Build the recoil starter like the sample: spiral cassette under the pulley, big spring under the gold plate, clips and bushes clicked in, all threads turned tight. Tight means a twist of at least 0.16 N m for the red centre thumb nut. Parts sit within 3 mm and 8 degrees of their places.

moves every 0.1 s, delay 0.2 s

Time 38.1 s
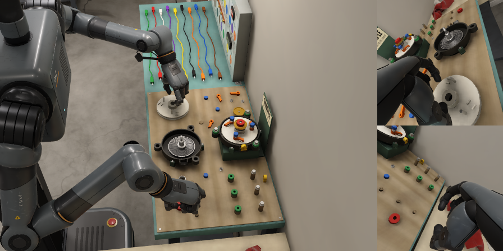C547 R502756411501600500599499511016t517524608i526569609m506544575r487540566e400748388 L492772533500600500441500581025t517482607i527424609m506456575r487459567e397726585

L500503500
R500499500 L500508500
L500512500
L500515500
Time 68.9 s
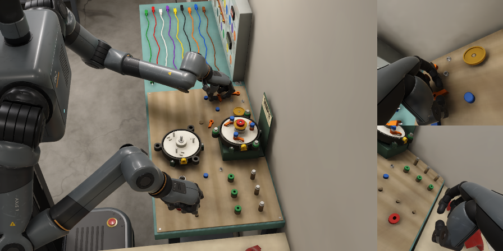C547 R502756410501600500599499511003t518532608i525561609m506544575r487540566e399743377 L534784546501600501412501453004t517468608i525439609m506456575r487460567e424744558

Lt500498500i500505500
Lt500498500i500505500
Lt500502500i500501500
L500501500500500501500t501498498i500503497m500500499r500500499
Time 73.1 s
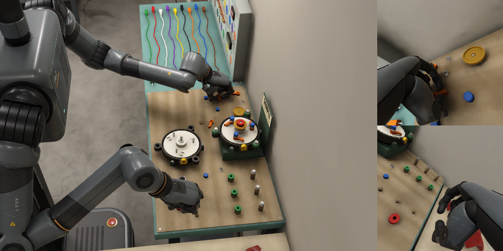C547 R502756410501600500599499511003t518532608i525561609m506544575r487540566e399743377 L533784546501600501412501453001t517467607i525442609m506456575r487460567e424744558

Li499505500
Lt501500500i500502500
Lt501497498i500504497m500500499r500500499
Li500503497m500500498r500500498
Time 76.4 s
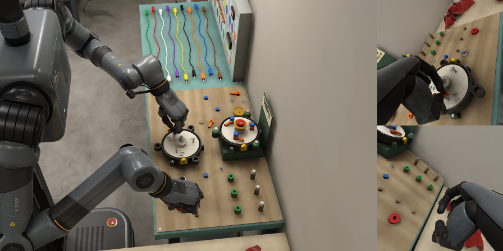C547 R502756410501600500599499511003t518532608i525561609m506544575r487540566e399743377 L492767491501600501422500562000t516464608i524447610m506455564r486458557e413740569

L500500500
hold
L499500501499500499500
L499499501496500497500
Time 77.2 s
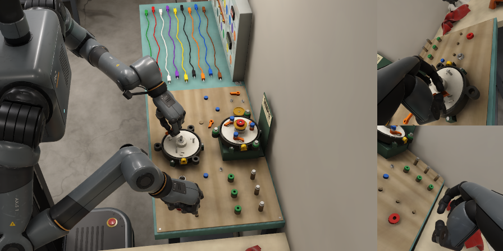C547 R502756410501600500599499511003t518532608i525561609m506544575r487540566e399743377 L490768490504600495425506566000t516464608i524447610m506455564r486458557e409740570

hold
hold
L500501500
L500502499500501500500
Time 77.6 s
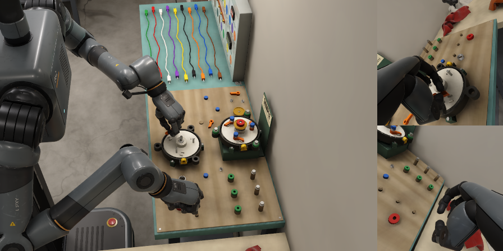C547 R502756410501600500599499511003t518532608i525561609m506544575r487540566e399743377 L490768490505600495425507566000t516464608i524447610m506455564r486458557e408740570

L500504499
L500506500
hold
hold
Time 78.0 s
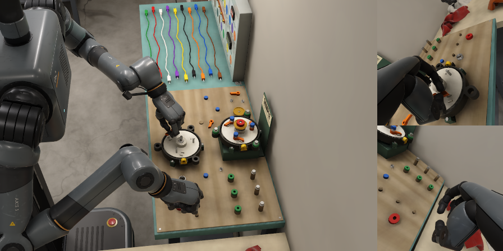C547 R502756410501600500599499511003t518532608i525561609m506544575r487540566e399743377 L490769489505600495426507567000t516464608i524447610m506455564r486458557e408740570

hold
L500505500497501497500
L500510501495502494500
L499511502494502493500
L499510502494502494500
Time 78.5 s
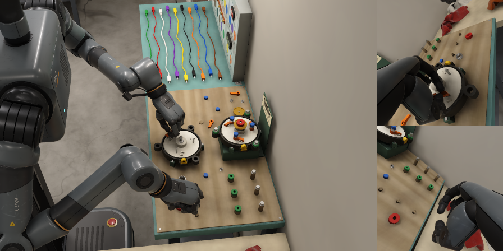C547 R502756410501600500599499511003t518532608i525561609m506544575r487540566e399743377 L490771489506600493427509567000t516464608i524447610m506455564r486458557e407740570

hold
L500504501499500499500t505484492i499515489m500500499r500500499
hold
hold
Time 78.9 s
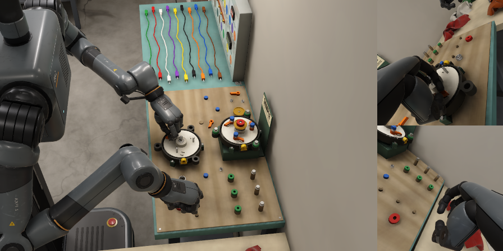C547 R501756410501600500599499511003t518532608i525561609m506544575r487540566e399743377 L490774490514598486430520568000t516464607i525446610m506455564r486458557e401739572

R501500500 L500501500
L500499501
L498499504
L494499508500499500500
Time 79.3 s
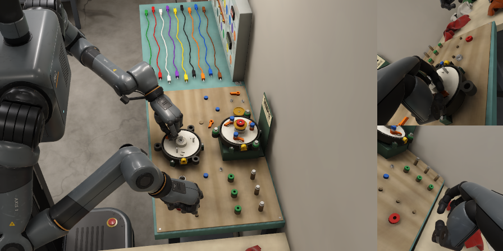C547 R501756410501600500599499511003t518532608i525561609m506544575r487540566e399743377 L490774490514598486430520568000t516464608i525446610m506455564r486458557e400739572

L491500511500498500500
L491500512500498500500
L494500509t508486492i499518486
hold
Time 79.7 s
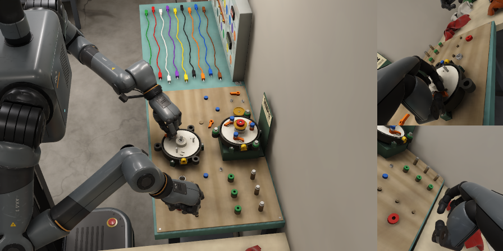C547 R502756410501600500599499510003t518532608i525561609m506544575r487540566e400743377 L489773491514598486429520568000t515463608i525445611m506455564r486458557e397738573

hold
L499500502
hold
L501501500
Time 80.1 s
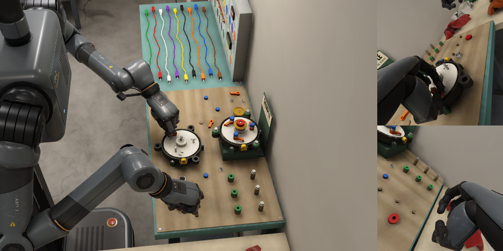C547 R502756410501600500599499510003t518532608i525561609m506544575r487540566e400743377 L487773493515598486429520567000t512462607i525445611m506455564r486458557e395737574

L503501498
L504501497
L505501496t508490494i499515489
Lt502496498i500505497
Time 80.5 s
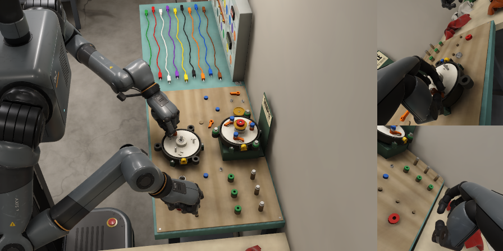C547 R502756410501600500599499511003t518532608i525561609m506544575r487540566e400743377 L487773493515598486428520567000t513462607i525445611m506455564r486458557e396738574

Lt498500500i500499500
Lt498501500i500498500
L500501500t498502500i500497500
Lt501505500i501494500m500501503r500501502
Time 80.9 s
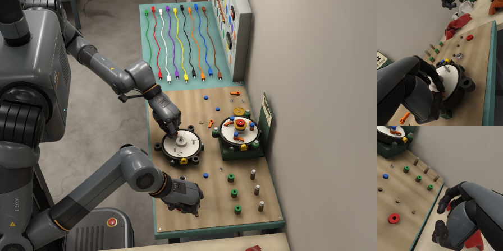C547 R502756410501600500599499511003t518532608i525561609m506544575r487540566e400743377 L489774492515598486428520567000t514463607i525445611m506455564r486458557e397739573

Lt502503500i500496499m500501507r500501505
Lt503502500i500498498m500502507r500500506
Lt503500500i500501498m500500506r500501506
Li500501499m500500505r500501505
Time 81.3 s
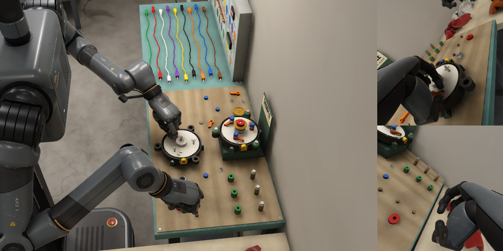C547 R502756410501600500599499511003t518532608i525561609m506544575r487540566e400743377 L489774492515598486428520567002t514466607i525440611m506456567r487458559e397739573

Lr500501504
hold
hold
L503501499502503501500
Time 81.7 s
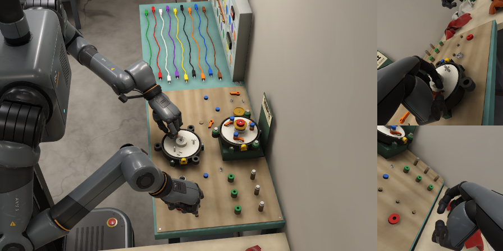C547 R502756410501600500599499511003t518532608i525561609m506544575r487540566e400743377 L489774492514598486428520567001t517466607i525440609m506457574r487460566e397739573

L505502499503506502500
L506503500504508503500
L505502500503508503500
L504501499503506502500
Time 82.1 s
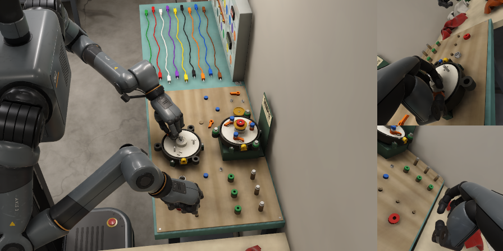C547 R502756410501600500599499511003t518532608i525561609m506544575r487540566e400743377 L490774491512599488432517571001t517466607i525440609m506457574r487459567e401738574

L502501499502504501500
L501500500501503501500
hold
hold
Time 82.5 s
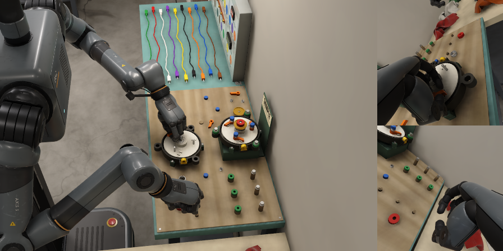C547 R502756410501600500599499511003t518532608i525561609m506544575r487540566e400743377 L491775491508599491437512577001t517466607i525440609m506457574r487459567e408735576

L500500500t501498500i500503500
Lt501496500i500505500
Lt500496500
Lt500496500i500505500
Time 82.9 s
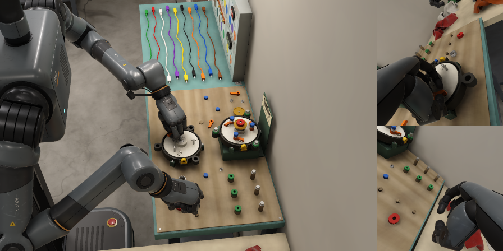C547 R502756410501600500599499511003t518532608i525561609m506544575r487540566e400743377 L491775492508599491438512578000t517466607i525442609m506457574r487459567e409735576

Lt500500501i500503500
Lt501499499i500503498
Lt501496497i499505496m500500497r500500497
Lt502493496i500507495
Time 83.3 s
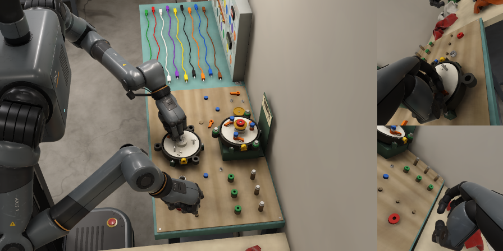C547 R502756410501600500599499511003t518532608i525561609m506544575r487540566e400743377 L491775491508599491438512578000t517463608i525445610m506457574r487459567e409735576

Lm500500497r500500497
L500500500t501492496m500500497r500500497
Lm500500497r500500497
Lm500500497r500500497
Lt502492496m500500497r500500497
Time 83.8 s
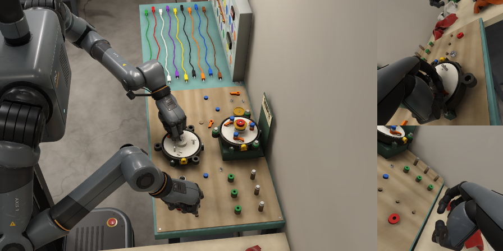C547 R502756410501600500599499511003t518532608i525561609m506544575r487540566e400743377 L491775491508599491438512578000t517464608i525446609m506457570r487459562e409735576

L500500500500499500500
L499500499500497500500m500500497r500499497
L498500498500494500500
L498500498500493500500
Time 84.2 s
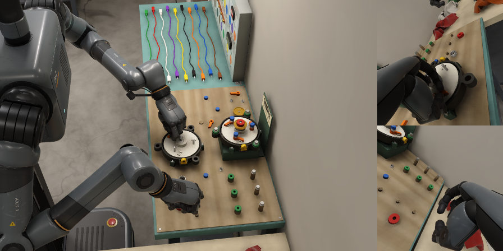C547 R502756410501600500599499511003t518532608i525561609m506544575r487540566e400743377 L492775491508599491437512577000t517464608i525445609m506456567r487459559e409735576

L498500498500492500500m500499498r500499499
L499500498500493500500
L499500498500495500500
L499500499500497499500
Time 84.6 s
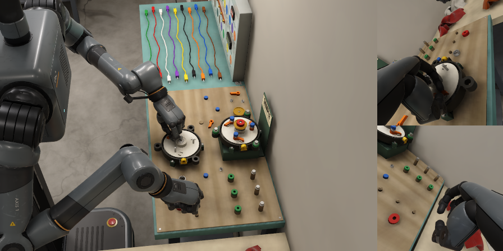C547 R502756410501600500599499511003t518532608i525561609m506544575r487540566e400743377 L491775490509599492429512570000t517464608i525446609m506456564r487458557e406738573

hold
L500500500500500500500
hold
hold
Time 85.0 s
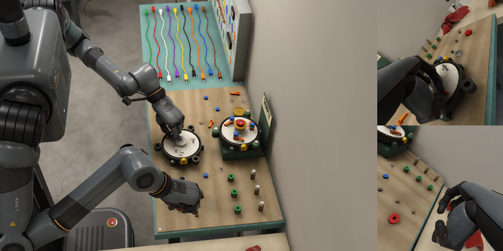C547 R502756410501600500599499511003t518532608i525561609m506544575r487540566e400743377 L490775490510599492427512567000t517464608i525446609m506455563r486458557e404740571

L500493500
L502486501500499500500t501494497i499506497
L510483506501491501500t501498499i500502499
L519484512501482502500t500501500i500499500
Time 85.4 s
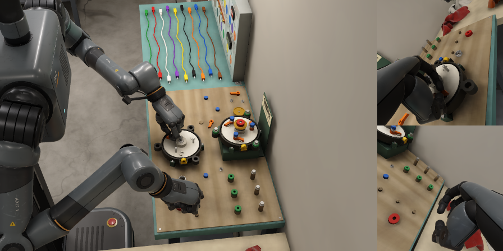C547 R502756410501600500599499511003t518532608i525561609m506544575r487540566e400743377 L490774490509599492427512567000t517464608i525446609m506455563r486458557e404740571

L530491519501473503500t500502500i500498500
L540499525502465503500t500503500i500497500
L544505528502461504500t500506500i501493500m500501505r500501504e522514469
L544508528502460504500t500504500m500500506r500502506e527510469
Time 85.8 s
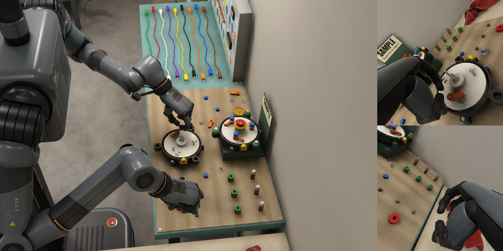C547 R502756410501600500599499511003t518532608i525561609m506544575r487540566e400743377 L498768495508600496413509548000t517464608i525445609m506455563r486458557e407743566

L543512527501461504500m500499507r500502507
L539514524500465504500m500500506r500501506
L527516517500475503500m500500505r500500504
L515515510500486501500
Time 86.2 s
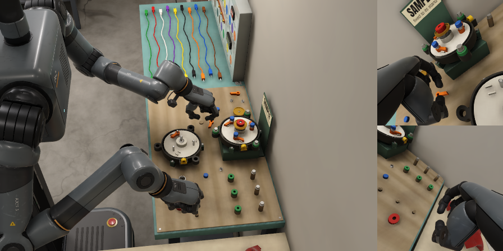C547 R502756410501600500599499511003t518532608i525561609m506544575r487540566e400743377 L517771507503600500400503492006t517469608i525438609m506456569r487460562e418748553

L506510505501494500500m500500502r500500501
Lr500500501
hold
L500500500
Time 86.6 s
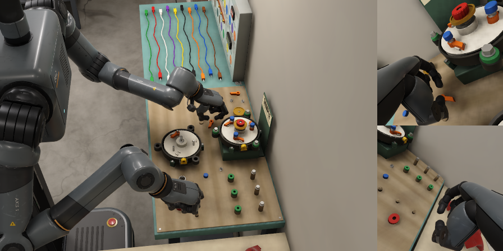C547 R502756410501600500599499511003t518532608i525561609m506544575r487540566e399743377 L525777513499600501406500467006t517469608i525438609m506456574r487460566e424748546

hold
L500503500500503499500
L499507500499505499500
L498513500
L499516501500501500500
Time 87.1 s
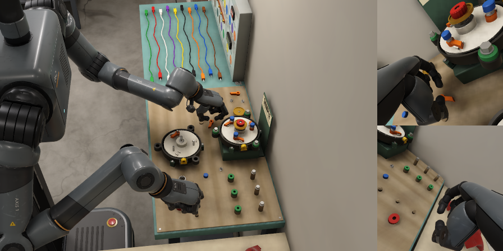C547 R502756410501600500599499511003t518532608i525561609m506544575r487540566e399743377 L525778513500600501405501470006t517469608i525438609m506456575r487460567e423748547

L500515500
L500511500
L500506500
hold
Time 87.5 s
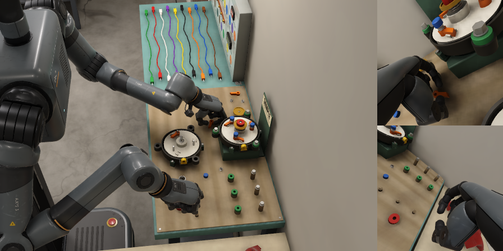C547 R502756410501600500599499511003t518532608i525561609m506544575r487540566e400743377 L524784513500600501404501472006t517469608i525438609m506456575r487460567e421749547

hold
hold
Lt500495500i499505500
hold
Li499505500
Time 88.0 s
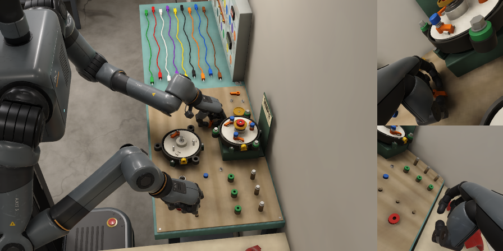C547 R502756410501600500599499511003t518532608i525561609m506544575r487540566e400743377 L524785513500600501404501471006t517469608i525438609m506456575r487460567e421749547

Lt500497500i499505500
Li499505500
Lt500502500i500501500
Lt501496497i500505496m500500499r500500499
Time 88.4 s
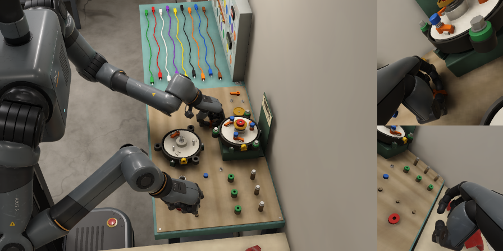C547 R502756410501600500599499511003t518532608i525561609m506544575r487540566e400743377 L524785513500600500404501471000t517465608i525444610m506456575r487460567e421749547

Lt502490494i499509493m500500497r500500497
Lt503485492i499512491
Li499512492m500500497r500500497
Lt503485493i499513492m500500497r500500497
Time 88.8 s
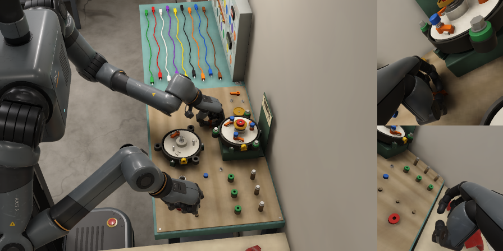C547 R502756410501600500599499511003t518532608i525561609m506544575r487540566e399743377 L524785513500600500404501471000t517465607i525446608m506456573r487460565e421749547

Lm500500497r500500497
Lm500500497r500500497
Lt502486492m500500497r500500497
hold
